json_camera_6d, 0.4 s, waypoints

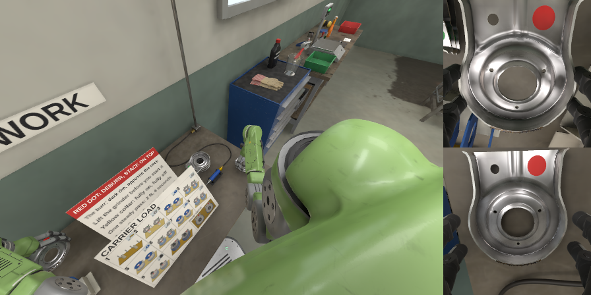R 149 83 939, 0 60 80, -62 63 -47, 116, tips 19 -67 147, 18 65 147, -18 66 147, -18 -66 147. L -661 409 579, -1 60 80, 43 -72 54, 110, tips 19 64 147, 18 -63 147, -18 -62 147, -18 63 147. Base. Camera 844, 0 -60 -80
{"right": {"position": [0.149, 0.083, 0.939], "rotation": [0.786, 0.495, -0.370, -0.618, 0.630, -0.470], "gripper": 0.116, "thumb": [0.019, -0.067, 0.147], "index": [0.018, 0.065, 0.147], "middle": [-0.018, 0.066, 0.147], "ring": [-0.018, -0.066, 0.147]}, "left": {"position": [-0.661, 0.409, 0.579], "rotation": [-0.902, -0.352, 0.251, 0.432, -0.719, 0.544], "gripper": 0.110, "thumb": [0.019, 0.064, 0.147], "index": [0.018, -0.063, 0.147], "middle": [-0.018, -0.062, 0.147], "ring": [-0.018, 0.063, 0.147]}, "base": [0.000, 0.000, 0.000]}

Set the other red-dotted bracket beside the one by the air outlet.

{"right": {"position": [0.149, 0.079, 0.932], "rotation": [0.786, 0.494, -0.372, -0.618, 0.627, -0.474], "gripper": 0.125, "thumb": [0.019, -0.071, 0.146], "index": [0.018, 0.070, 0.147], "middle": [-0.018, 0.071, 0.146], "ring": [-0.018, -0.070, 0.147]}, "left": {"position": [-0.662, 0.309, 0.448], "rotation": [-0.902, -0.347, 0.257, 0.431, -0.719, 0.545], "gripper": 0.095, "thumb": [0.018, 0.044, 0.149], "index": [0.018, -0.032, 0.149], "middle": [-0.018, -0.031, 0.149], "ring": [-0.018, 0.031, 0.148]}, "base": [0.000, 0.000, 0.000]}
